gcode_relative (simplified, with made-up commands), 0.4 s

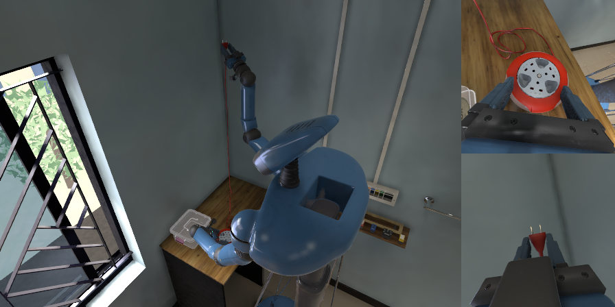R 604 -455 1111, 80 -37 48, -42 -91 -2, 34. L 487 -112 60, -30 -63 -72, -90 43 0, 94. Base. Camera -312 838 1571, 48 -66 -58, -83 -55 -6

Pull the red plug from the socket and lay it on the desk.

T1 G91 G1 X7.5 Y24.0 Z94.6 A-3.8 B-6.8 C2.6 S24.2
